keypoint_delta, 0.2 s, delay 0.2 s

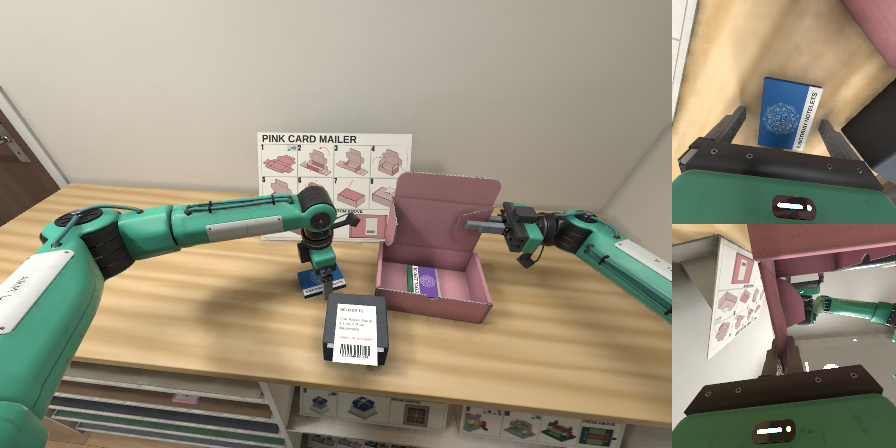R 297 387 466, -99 2 16, -16 6 -98, 8. L -39 536 440, 0 100 0, 33 0 -94, 108. Base. Camera 555, 0 64 77, 100 0 0

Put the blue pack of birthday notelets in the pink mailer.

R500506500500508494502507509 L500504500487500537514500462 B500500500
